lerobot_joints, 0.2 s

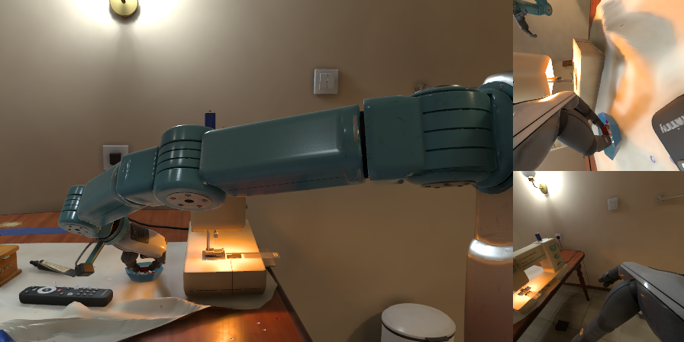R joints 73 44 -33 140 -113 85 -81, 446 -74 273, -3 74 -67, 100 -3 -9, 96, tips 15 -12 123, 21 106 124, 4 106 125. L joints 88 65 -107 33 -6 66 20, 585 588 26, 69 9 -72, -12 99 0, 7, tips 15 -31 124, 15 -61 125, 7 -45 63. Torso joints 187. Camera -355 522 359, 98 -17 -14, -17 -99 1
{"right_j1.pos": 72.8, "right_j2.pos": 44.2, "right_j3.pos": -33.5, "right_j4.pos": 139.7, "right_j5.pos": -112.6, "right_j6.pos": 84.5, "right_j7.pos": -81.5, "right_grip.pos": 100, "right_thumb_x.pos": 15.0, "right_thumb_y.pos": -12.0, "right_thumb_z.pos": 123.1, "right_index_x.pos": 21.2, "right_index_y.pos": 105.6, "right_index_z.pos": 124.3, "right_middle_x.pos": 4.0, "right_middle_y.pos": 106.3, "right_middle_z.pos": 125.3, "left_j1.pos": 87.8, "left_j2.pos": 64.7, "left_j3.pos": -107.2, "left_j4.pos": 32.7, "left_j5.pos": -5.9, "left_j6.pos": 66.1, "left_j7.pos": 20.1, "left_grip.pos": 7, "left_thumb_x.pos": 15.1, "left_thumb_y.pos": -31.0, "left_thumb_z.pos": 124.1, "left_index_x.pos": 15.5, "left_index_y.pos": -60.8, "left_index_z.pos": 125.2, "left_middle_x.pos": 6.6, "left_middle_y.pos": -45.0, "left_middle_z.pos": 62.6, "t1.pos": 187.2}

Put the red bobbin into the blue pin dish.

{"right_j1.pos": 72.8, "right_j2.pos": 44.2, "right_j3.pos": -33.4, "right_j4.pos": 139.8, "right_j5.pos": -112.6, "right_j6.pos": 84.5, "right_j7.pos": -81.5, "right_grip.pos": 100, "right_thumb_x.pos": 15.0, "right_thumb_y.pos": -12.0, "right_thumb_z.pos": 123.1, "right_index_x.pos": 21.2, "right_index_y.pos": 105.6, "right_index_z.pos": 124.3, "right_middle_x.pos": 4.0, "right_middle_y.pos": 106.3, "right_middle_z.pos": 125.3, "left_j1.pos": 87.1, "left_j2.pos": 64.3, "left_j3.pos": -106.9, "left_j4.pos": 32.0, "left_j5.pos": -5.5, "left_j6.pos": 66.2, "left_j7.pos": 19.7, "left_grip.pos": 0, "left_thumb_x.pos": 16.1, "left_thumb_y.pos": -40.6, "left_thumb_z.pos": 121.5, "left_index_x.pos": 17.1, "left_index_y.pos": -51.4, "left_index_z.pos": 122.3, "left_middle_x.pos": 6.5, "left_middle_y.pos": -45.0, "left_middle_z.pos": 62.5, "t1.pos": 187.3}
